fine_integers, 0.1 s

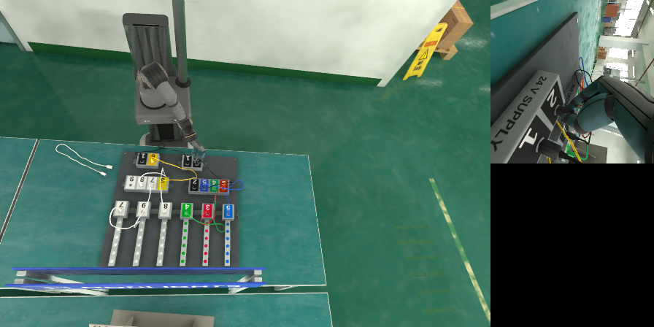R 416 201 55, 68 -28 -68, 38 92 0, 0, tips 12 33 102, 13 52 105, 5 38 53. Base. Camera 1104 159 1366, -44 20 -88, 14 98 15
41609,20138,5481,4548,22808,-1952,0,1158,3318,10243,1284,5176,10540,520,3792,5278,0,0,0

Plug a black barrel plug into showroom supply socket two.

41718,19940,4760,4306,22925,-1975,0,1739,6246,8554,2085,1562,8329,516,3749,5299,7,3,0
